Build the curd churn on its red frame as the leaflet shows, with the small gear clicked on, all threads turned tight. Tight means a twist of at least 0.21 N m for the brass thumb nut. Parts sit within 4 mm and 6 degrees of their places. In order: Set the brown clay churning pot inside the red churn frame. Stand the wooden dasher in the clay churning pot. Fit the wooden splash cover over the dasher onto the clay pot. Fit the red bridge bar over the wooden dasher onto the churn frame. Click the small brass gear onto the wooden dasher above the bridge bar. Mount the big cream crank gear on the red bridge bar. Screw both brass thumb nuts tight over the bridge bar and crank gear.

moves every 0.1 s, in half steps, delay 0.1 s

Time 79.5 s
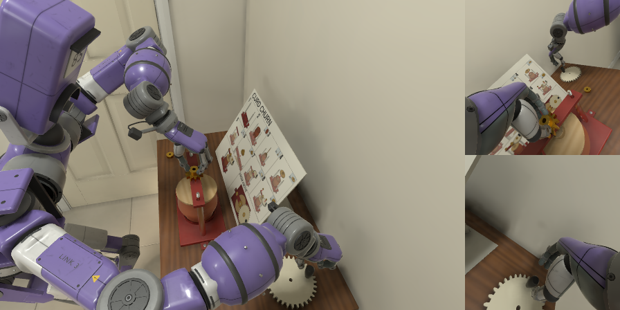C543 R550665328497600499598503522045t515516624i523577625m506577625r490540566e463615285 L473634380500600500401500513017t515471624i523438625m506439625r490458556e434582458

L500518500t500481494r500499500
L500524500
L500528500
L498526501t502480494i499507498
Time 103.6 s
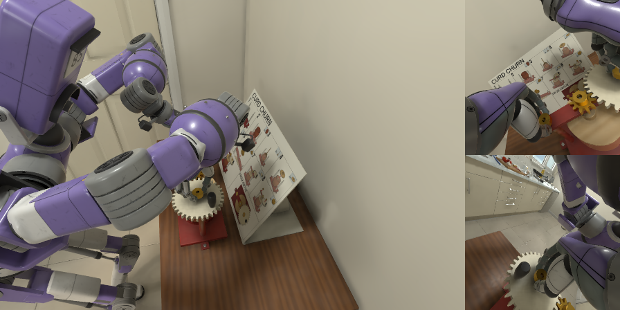C543 R478634359500600500411500454018t514528624i525560625m506563625r490543556e463577313 L468637402500600500403500477018t516471624i525438626m505439625r490457555e429590469

R500502500500602500500t504523492i497489496m500487494e502544425 L499502498500602500500t502473490i497516494m500512495
R498502501500610500500t504521494i497490497m500487495e495554411 L499504498500610500500t502474490i497515494m500511495
R499502498502612499500t503524492i497488496m499486494e486558401 L500504500498612501500t502474491
R499500498502610499500t503525491e474548403 L498502501498610501500t503475491i497515495
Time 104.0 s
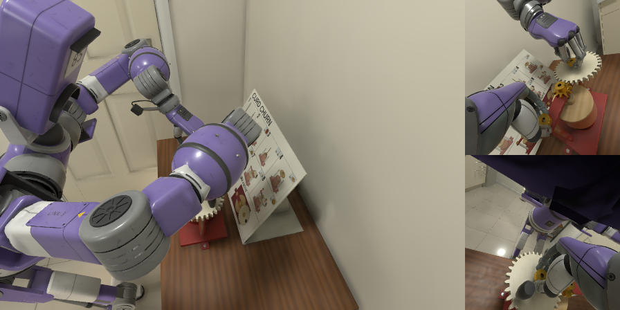C543 R477634359501600499406501534019t515528624i524561625m506563625r490543555e462588294 L469637401499600501417499556018t516472624i523437625m505439625r490457555e418600482

R499502498503606501500t503526491i498487495e463536409 L500502500498606501500t503472489i498517494m500513494e507546502
R497502499503610501500t504527490i498486495m500485493 L500502500498610501500t503471489i498518494m500514494e533556485
R498500501500612500500t504529489i497485494m500484493e445514419 L500502500498614501500t503470488i497519493m500514493
R498500501500614500500t504530488 L498502501500616500500
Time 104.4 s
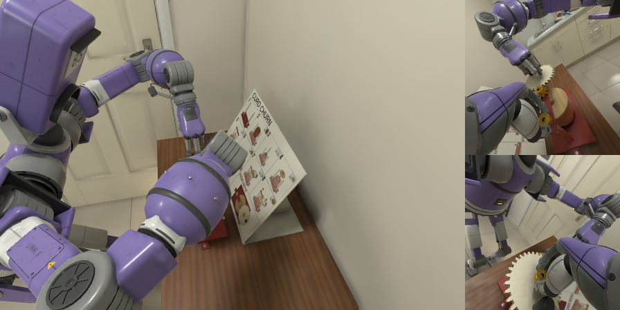C543 R477634359500600499459501591018t515528624i524561625m505563625r490543555e453593276 L469637401500600500482500598018t516471624i524437626m505439625r490457555e423610480

R498500501502612499500 L500502500500614500500
R498500501502606499500i498484494m500483492 L500502500501606502500e563504436
R498500501502598499500e468490475 L500502500501600502500
R498500501502596499500e489500491 L498502501502596499500
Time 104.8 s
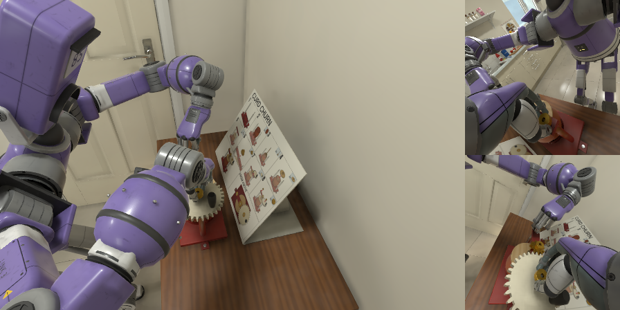C543 R477634359500600499526501596018t515529624i524561625m505563625r490543555e446592268 L469637401500600499549501587018t516471624i524437626m505439625r490457555e433612471

R498500501499596498500e513512508 L501502502502596499500e545476432
R499500503499598498500t504528490e535512528 L501502502502598499500e531444437
R499500503500604500500 L501502502502604499500
R499500503500610500500t504527491i496486495m501484493 L500502500502610499500e510392431
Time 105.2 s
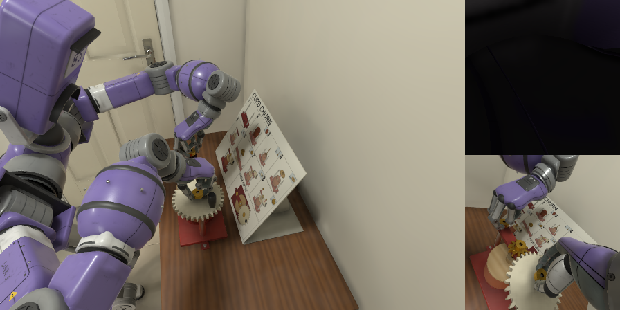C543 R477634360499600500583500556018t515529624i525561625m505563625r490543555e447593270 L469637401500600499594500533018t516471624i524437626m505439625r490457555e443606457

R499500503499592498500t504526491m501485493 L501502502502590499500e499390441
R496498501499546496500t504525491i497487495e525482542 L501500504502544499500t501470488
R497500503497512499500t504524492m499486494
Rt504523492i497487495 L501502502
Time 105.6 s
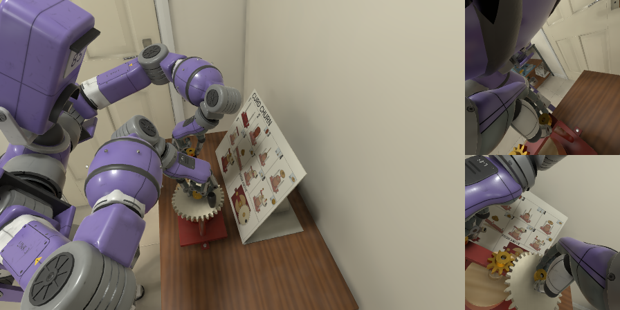C543 R478634360500600501600500508019t514528624i524561625m507563626r490543555e455587281 L468637401499600500599501483018t515471624i524437626m505439625r490457555e444590446

hold
R498500501498496501500t502512497i499493498m499492497 L501502502499496498500t501484495i499510497m500507497
R498500501498494501500t501500500i501500500m501500500 L501502502499494498500t500499500i500499500m500500501
R499498503499478503500t500499500i501501500m501501500 L501498502500478500500t500501500m500499500e496496508
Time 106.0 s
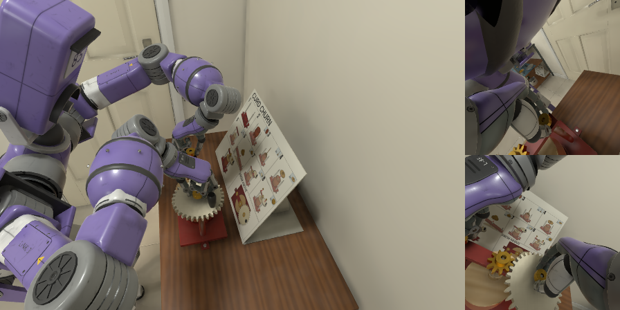C543 R478634360500600500600500509020t514527624i525562626m507564626r490543555e455587281 L468637401500600500599500485020t514472624i524437626m505438625r490457555e444590446

R499492503499452504500t500499500i500501500m501502500 L500494500500452500500t501501500i500498500m500499500
R498488501496426508500t500499500i500502500m500501500 L500490500499426498500t501501500i500498500m500499499e479488539
R498486501494404508500t500498500i500502500m500502500 L500484500499406498500t501502500i500497500m500498499e466484556
R499486498496392508500t500494500i499508500m499506499r500498504 L500486500500392500500t501505500i499494500m500494500r500502504e457494572
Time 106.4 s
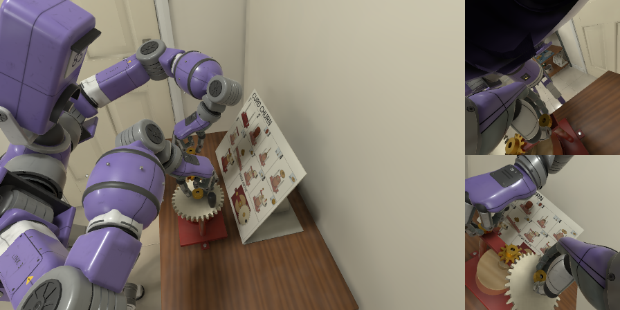C543 R477633360496600497588505547024t514526624i525564626m508567626r490543555e452591275 L469636401500600500597500524024t515474624i524434626m505435625r490457555e442589451

R499492498499388504500t500496500i499507500r500497506 L500492500498386501500t500504500i500495500m501493500r500503506e453522586
R500498500501388502500t501498500m499503499r500497507 L501496502498388501500t500502500m501496500r500502508e445524586
R500500500500388500500t501501500r500499506 L501498502498386501500
R500500500500384500500m500499500r500500504 L500498500500384500500r500500504e424498574
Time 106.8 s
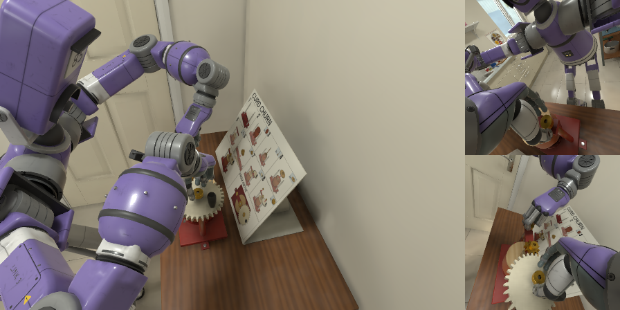C543 R477631359499600493515507599034t515522624i524571626m506572625r490540563e452599272 L469634401500600501538499593034t515478624i524429626m506429625r490459563e428590471

R497500499500384500500m500499500r500500503 L500500500499384498500
R497502499500386500500r500500502e548512560 L500500500497386499500r500500502
R500502500498396501500 L498498501497398499500
R500500500498402501500e542500568 L498496501497402499500e442436503
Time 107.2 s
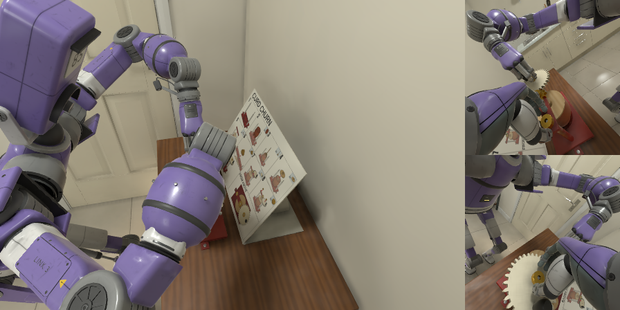C543 R477631359504600495445507583033t515523624i524571626m506571625r490540566e458602280 L469634402499600501467499594034t515478624i524429626m506429625r490460566e416587479

R499500498498412501500 L498498501499410498500e459440491
R499502498497416499500 L497500499499418498500e482466491
R502502499497418499500 L499500498499420498500e509492490
R502504499497412499500e517472557 L500502500500412500500e533506485
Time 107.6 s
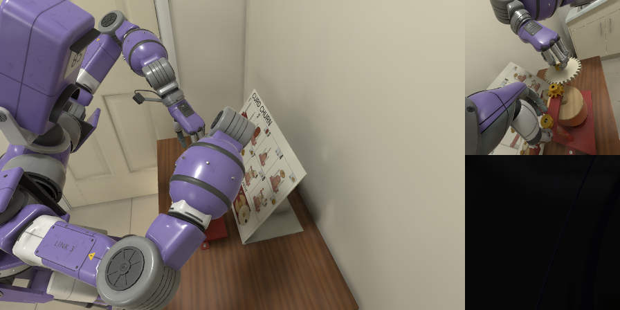C543 R477631359506600499406507533033t515523624i524571626m506571625r490540566e466602293 L468634402499600500417499555034t515478624i524429626m506429625r490459566e408577478

R502508499497404499500e507446552 L500508500500404500500e560520471
R500510500499394498500e497426554 L499512498502394499500e586528454
R502516499499390498500e488418551 L499514498502390499500e600530432
R501514497497414499500e487436536 L499512498501414497500e574516439
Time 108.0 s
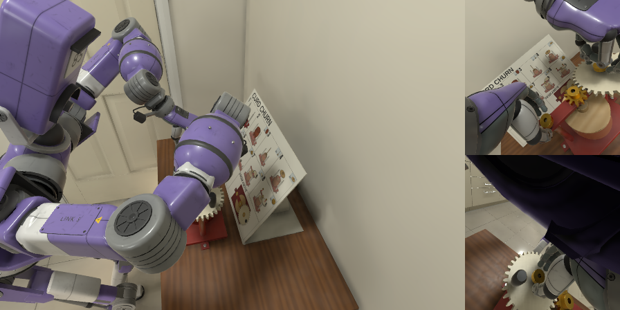C543 R477633360506600503408507462033t515523624i524571626m506571625r490540566e468593304 L468636402499600499401499486034t515478624i524429626m506429625r490459566e419580473

R501506497498462501500e493472517 L499506498502460499500
R500500500500490500500
hold
hold
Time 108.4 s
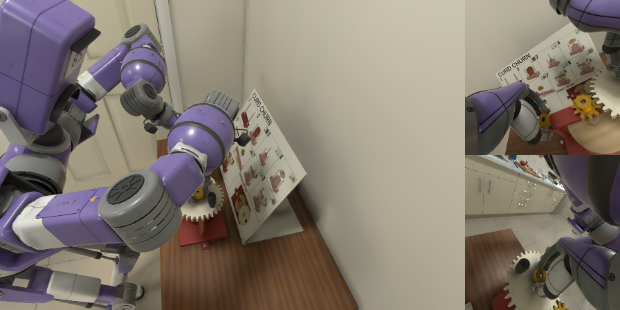C543 R478634359505600504422507438033t515523624i524571626m506571625r490540566e466585309 L468637401500600500409500459034t515478624i524429626m506429625r490459566e429582465

L500502500500500500500
Rt500504500i500496500m500497500 Lt500497500i500505499m500503500
R500502500500502500500t500509500i500494500m500491500 L500502500500502500500t500492500i500506499m500508500
R499502498500506500500t500505500i500494500m500490500 L500500500500506500500t500490500i500506500m500510500
R499502498500512500500t500505500i500494500m500495500 L500500500500512500500t500496500i500504500m500505500
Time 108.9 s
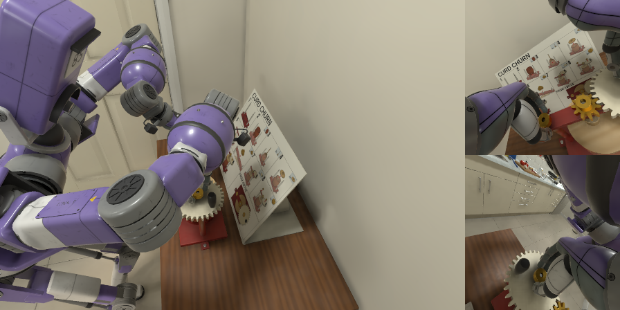C543 R478634359506600504421507439024t515527625i524567626m507566625r490540566e466585309 L468637401500600500409500460024t515473624i524434625m506434625r490459566e429582465

R500500500500518500500t500502499i500498499m500499499 L500500500500520500500t500502500i500504500m501500500
R502502499500534500500t502517495i499493498m499493497r500500498 L500500500500534500500t500497499i500501500m500502499
R500502500500552500500t504530489i498487496m499486494r500500497e495500479 L500500500500552500500t501483495i499507498m500509497r500500498
R498500501500580500500t504528490i498487496e488494464 L500502500500580500500t502469489i498513496m499515494r500500497
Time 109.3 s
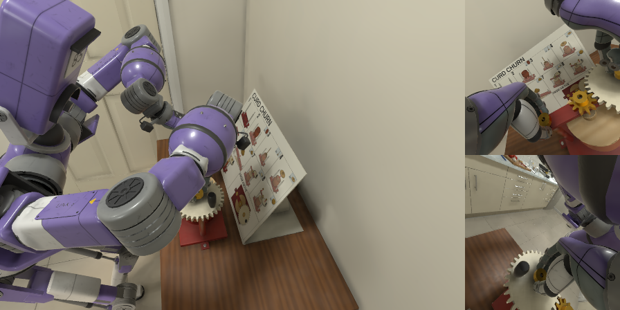C543 R478635359506600503411507456020t514529624i524564625m506564625r490540565e466585306 L468637401500600500402500479022t516473625i524435626m507436625r490459566e425586471

R498500501500602500500t505529489m500486494r500500497 L500502500498602501500t503463484i497517494m499518492
R500500500502608499500t505532487i497486495m499485493r500500497 L500500500498608501500r500500497
R500500500502604499500t505536484i497484494m499484492e481528426 L502500499498604501500i497517494r500500497e466544537
R498500501502602499500t505535484r500500497e481542424 L502500499500602500500
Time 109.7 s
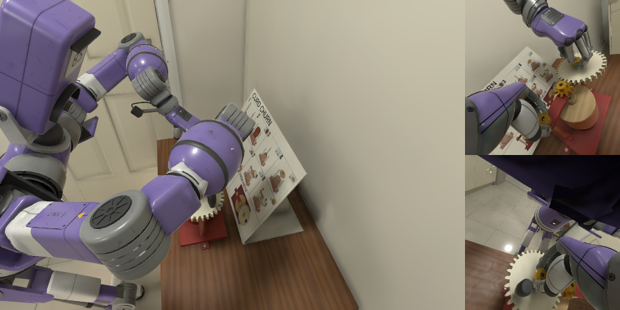C543 R478635359507600498404508526019t515529624i524563625m506563625r490540561e462587293 L469637402499600500413499549018t516470624i524436625m506437625r490459562e416596483

R498500501503602501500 L502500499500602500500r500500497e512550504
R500500500500606500500r500501497 L500500500498604501500t503466485
R500500500500610500500e455512429 L500500500498612501500t503467486i497516494m499516492r500499497
R500500500502612499500t505533485m500484493r500501498 L499500498500614500500t502469487i497515494
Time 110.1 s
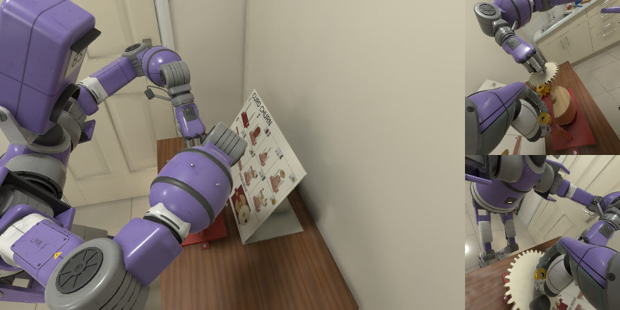C543 R478635359504600493441508580018t515530624i524563625m506563625r490540558e457591282 L469637401500600500461500592018t516470624i524436625m506437625r490459559e418604483

R500500500502614499500 L499500498500616500500t502470488m499516493r500499498
R498500501501608497500t504532486i497484494m500485493r500501499 L499500498500610500500t502470488i498514495m499515493r500499498
R498500501499602498500 L499500498500604500500i498515495m499516493e563498430
R498500501500600500500e489494491 L499500498502602499500t502469487r500499499
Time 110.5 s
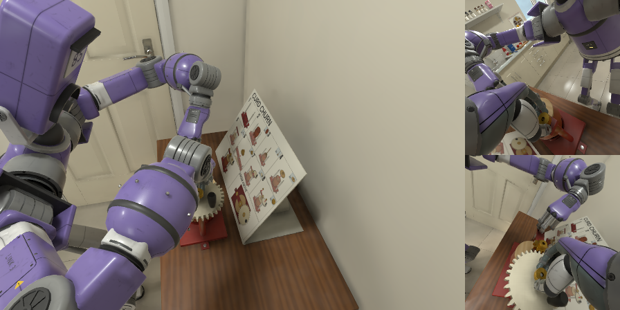C543 R478635359498600493527508596019t515530624i524563625m506564625r490542556e446589270 L469637401500600499549501587018t516470624i524436625m506437625r490458556e435609468

R498500501500602500500t505531487i497485494r500501499e515516508 L497500499502602499500e551482426
R500500500499604498500e534518526 L497500499502604499500e541456427
R501500502499608498500t505532486m499483493e544498548 L497500499502610499500e526424426
R501500502499612498500t505534485i498483494 L497500499504612499500e514398423
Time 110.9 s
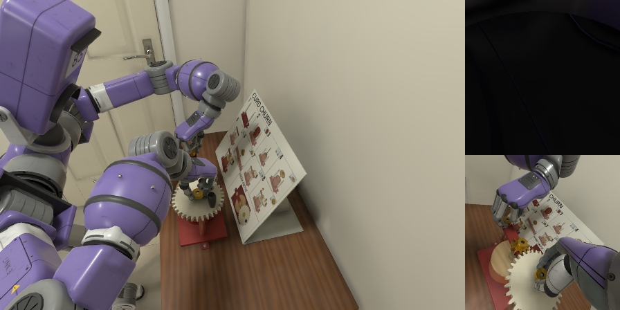C543 R478635359493600496580508559019t515530624i524563625m506564625r490543556e449592272 L469638401499600498592501539018t516470624i524436625m505438625r490457555e443605457

R500500500499580496500e536478555 L498498501504580499500e502418442
R500500500497532497500 L499498503502532499500t502470488m500514493
R501500502
hold
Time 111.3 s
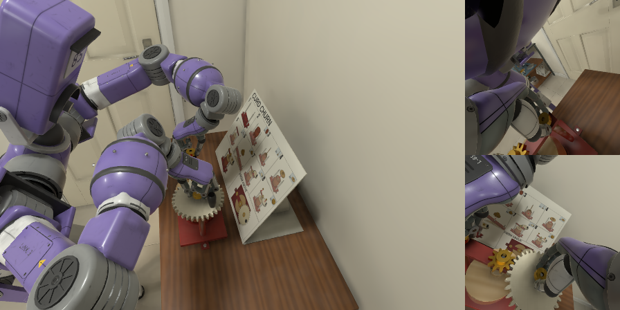C543 R478635359493600500599507508018t514530624i525563625m506564625r490543555e455589281 L469638401499600499599501484018t516471624i525436625m505438625r490457555e444591446

R501500502500500500500t505528489i497487495m499486493 Lt501474491i497512496m500512495
R501500502500496500500t502512497i498494499m500494498 L499500503502498499500t500489497i499505499m500505498
R501498502500490500500t500499500i500501500m501500500 L498500501502492499500t500501500i501500500m499500500
R501494502498470501500t500499500m500501500 L500496500502470499500i501499500m500499500e491490511
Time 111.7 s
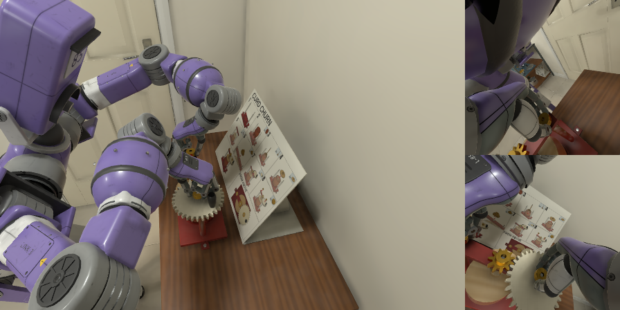C543 R478635359493600500599507510020t514529624i525563625m506564625r490543555e455589281 L468637401499600499599501485020t515472624i524436625m506437625r490457555e444590446

R499490503500446500500t500499500i501501500m500502500 L501490502502446499500t500501500i500498500m500498500
R498486501500418500500t500499500i500502500m500502500 L501486502499418498500t501501500i499497500m500498500e474492549
R497486499500398500500t500496500i500505500m500504500 L501484502499398498500t501504500i500496500m500496500e461488566
R499490498500388500500t500495500i499506500m500505500r500498505 L501488502500388500500t500505500i500495500m500494500r500502505e453502579
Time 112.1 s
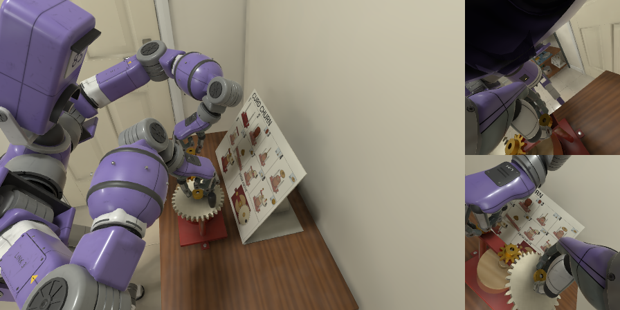C543 R477633360494600496584507554025t514526624i525565625m506567626r490543555e451595273 L469635401500600500595500532025t516474625i524433625m505435626r490457555e439588455

R499496498500388500500t500496500i499504500m500503500r500498508 L501496502500388500500t499503500i500497500m501495500r500503506e447522588
R500498500501388502500t501499500i499502500r500498508 L501500502498388501500r500503507
R500500500501384502500r500499505 L501500502498384501500i499500500r500501506
R497500499500382500500r500500503 L501500502500382500500e423496571
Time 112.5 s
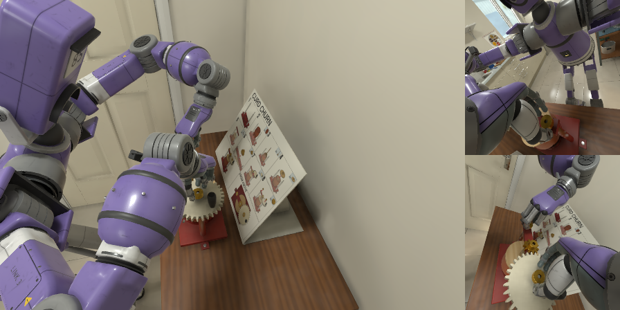C543 R477631359499600493517507598033t515522624i524570625m506571626r490540563e453601273 L469634401500600501540499591033t515478625i524429625m506429626r490460562e426590472

R499500498500384500500 L501500502499384498500
R500500500500388500500e546508562 L498498501499390498500
R500502500498398501500r500500501 L498498501497400499500
R499502498498408501500 L498500501499408498500r500500501e451438498
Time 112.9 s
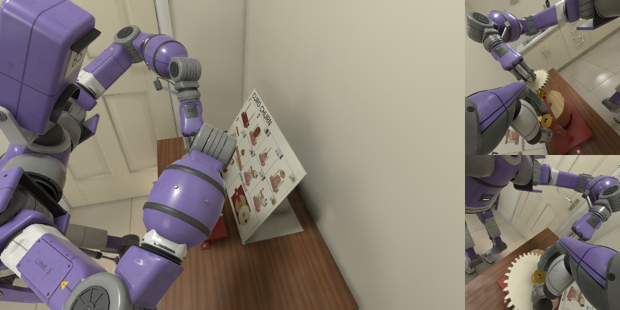C543 R478631359505600495440507579033t515523624i524570625m506571626r490540565e462604285 L469634402499600501460499592033t515478625i524429625m506429626r490460565e412584480

R499502498498412501500 L497500499499412498500e469446489
R499500498497418499500 L499500498499420498500e494476489
R500502500497416499500e519478557 L500502500502418499500e520500489
R502506499497408499500e510450554 L500506500502408499500e546514480
